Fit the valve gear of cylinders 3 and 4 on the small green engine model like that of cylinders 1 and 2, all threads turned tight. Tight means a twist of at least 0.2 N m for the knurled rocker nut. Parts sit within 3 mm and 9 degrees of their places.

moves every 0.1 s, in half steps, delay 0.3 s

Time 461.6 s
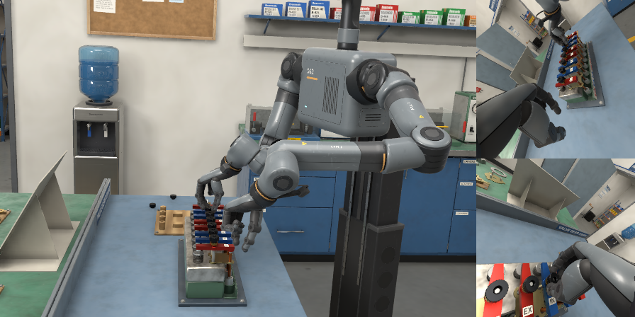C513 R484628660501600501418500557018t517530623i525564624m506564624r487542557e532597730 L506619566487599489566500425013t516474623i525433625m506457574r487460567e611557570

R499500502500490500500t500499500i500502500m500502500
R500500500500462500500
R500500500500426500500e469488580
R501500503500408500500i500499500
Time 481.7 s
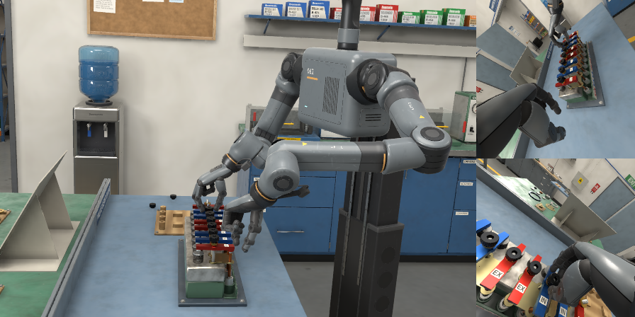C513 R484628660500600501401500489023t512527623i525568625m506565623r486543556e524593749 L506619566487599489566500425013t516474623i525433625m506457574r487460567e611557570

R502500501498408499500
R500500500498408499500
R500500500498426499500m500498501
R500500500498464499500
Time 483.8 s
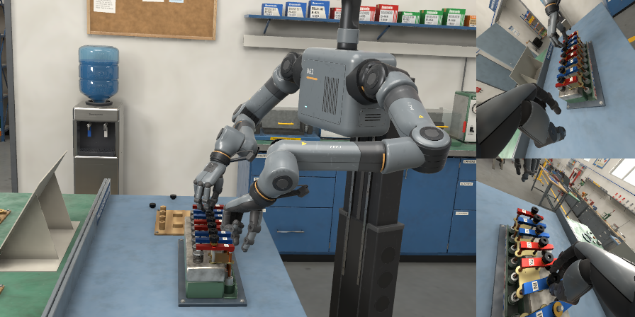C513 R484629660501600500436501424015t510532622i525563624m506563624r487541561e512577769 L506619566488599489566500425013t516474623i525433625m506457574r487460567e611557570

R499498502502552501500t515531487
R499500502502528501500t516530488i499489496r500501499
Rt516529488m500484493
Ri499490496r500501499
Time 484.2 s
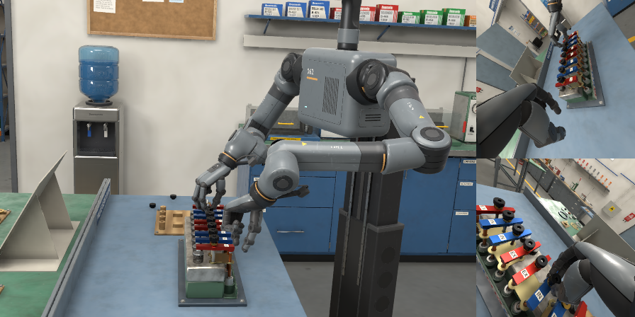C513 R484628660501600501408501461014t508532622i525560624m506565624r487541558e520588759 L506619566487599489566500425013t516474623i525433625m506457574r487460567e611557570

Rt517528489m500485493
Rt510516496i499494498m500491497
Rt500502500i500499500m500499500
Rt499499500i500501500m500501500r500500501
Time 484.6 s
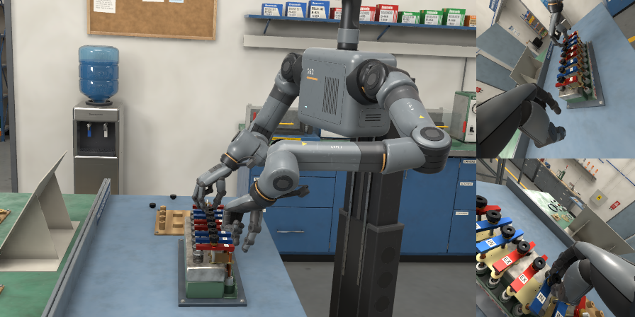C513 R484629660501600501404501472014t508532622i525560624m506565624r486542557e522590756 L506619566487599489566500425013t516474623i525433625m506457574r487460567e611557570

R500500504500502500500t500499500m500501500
Rt501499500i500502500m500502500
Rt501498500i500502500m500502500
Rt500497500i500503500m500503500
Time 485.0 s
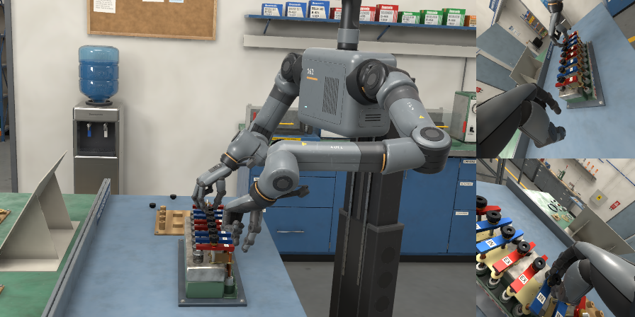C513 R484628659501600501404501472018t507530622i525562624m506567625r486543557e522590756 L506619566487599489566500425013t516474623i525433625m506457574r487460567e611557570

Rm500501499
Rm500499499
Rm500498500
R500496500i500499499
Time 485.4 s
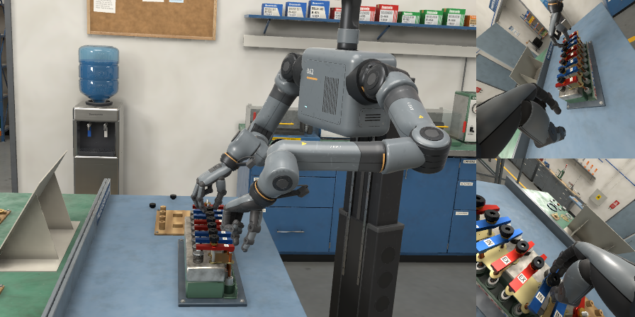C513 R484628660501600501404501473023t507527622i525566624m506569625r486543557e522590756 L506619566487599489566500425013t516474623i525433625m506457574r487460567e611557570

R500490500t504498500i500499500r500498503
R500478500t505499500i500500501r500498504
R501462498i500501501e487494498
R501448498t503500501r500500503
R500438500t503500501i500501500m500501500r500500504
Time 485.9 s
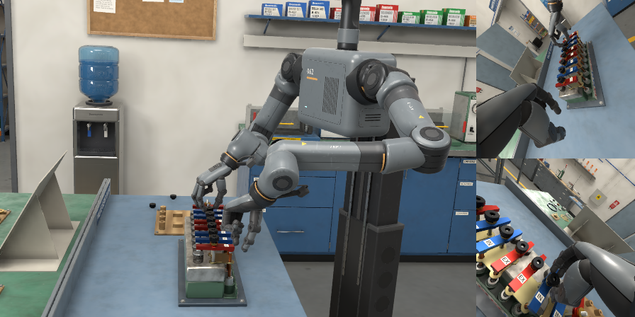C513 R484628660501600501404501473024t508526622i525566624m506567624r487542558e522590756 L506619566487599489566500425013t516474623i525433625m506457574r487460567e611557570

R498434499t504500501i500501500r500499504
R500440500r500499503
R500454500i500501500r500500502
R500468500t501500500
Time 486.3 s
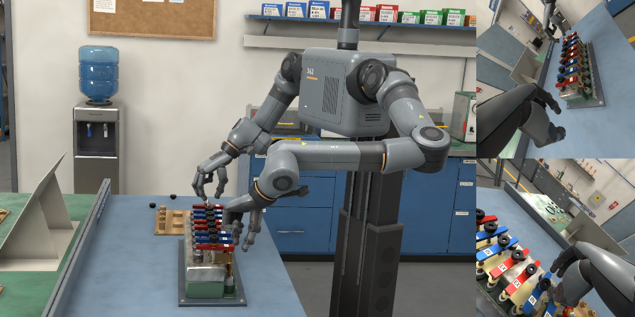C513 R484617660501600501404501472025t513525623i525567625m506567624r487541563e519589755 L506619566487599489566500425013t516474623i525433625m506457574r487460567e611557570

R500482500r500500501
hold
hold
hold
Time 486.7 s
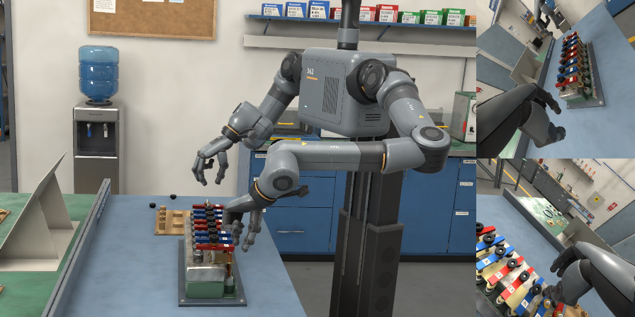C513 R484607660501600501404501472026t516525623i525568625m506568624r487540566e517589752 L506619566487599489566500425013t516474623i525433625m506457574r487460567e611557570

hold
R496504504
R487508516500504496500
R477514529502506492500
R468520542501508489500
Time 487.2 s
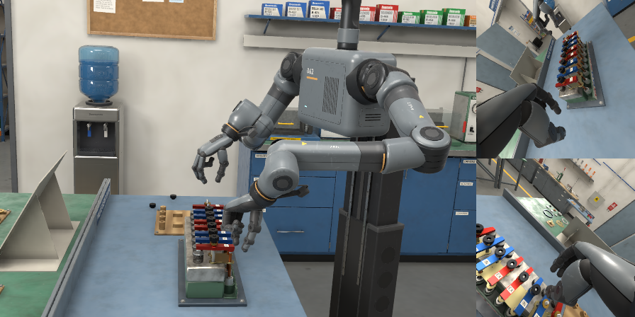C513 R484606660501600501404501472026t516526623i525568625m506568624r487540567e517589751 L506619566487599489566500425013t516474623i525433625m506457574r487460567e611557570

R458524557502512487500
R451526572503514486500
R446528585501516485500
R445528600500518482500
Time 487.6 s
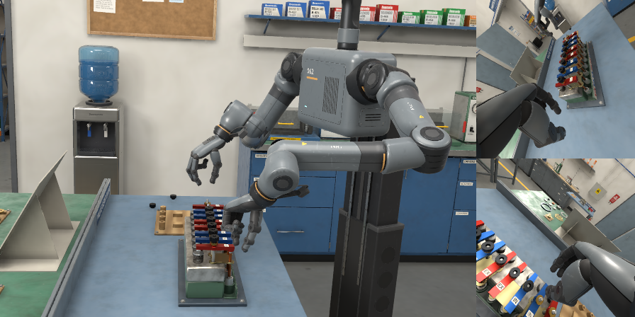C513 R478609667507600502403508477026t516526623i525568625m506568624r487540567e518588755 L506619566487599489566500425013t516474623i525433625m506457574r487460567e611557570

R444526615499520484500
R445522627498522486500
R449514638497522487500
R453504647496520489500
